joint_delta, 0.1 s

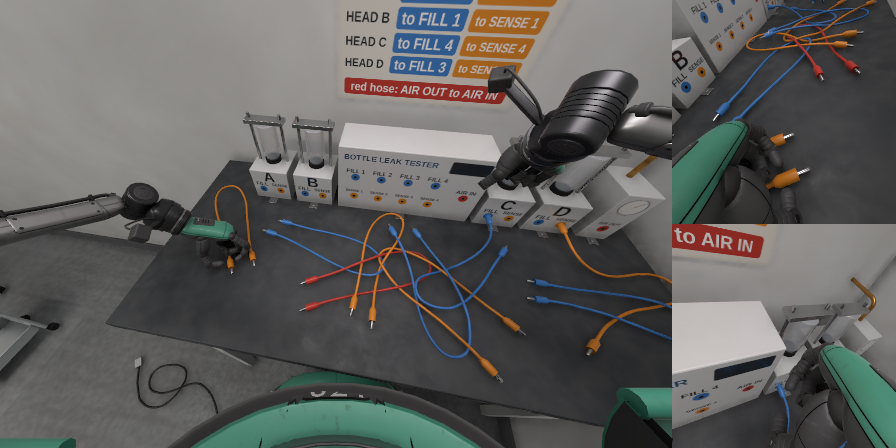R joints 106 77 -100 130 53 -89 114, 460 -304 1049, 22 15 -96, 57 -82 0, 13, tips 18 27 107, 17 67 108, 7 43 74, -10 40 66, -21 40 59. L joints 80 70 -105 94 131 -55 -59, 385 254 852, -35 -15 -93, -40 92 1, 13, tips 17 -27 107, 17 -67 108, 7 -43 74, -10 -40 66, -21 -39 60. Torso joints 299. Base. Head 0 47. Camera 110 0 1349, 63 0 -78, 0 -100 0

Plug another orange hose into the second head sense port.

R500500500500500500500501t500500500i500500500m500500500r500500500l500500500 L489494500493502508491501t500500500i500500500m500500500r500500500l501500500 B500500500
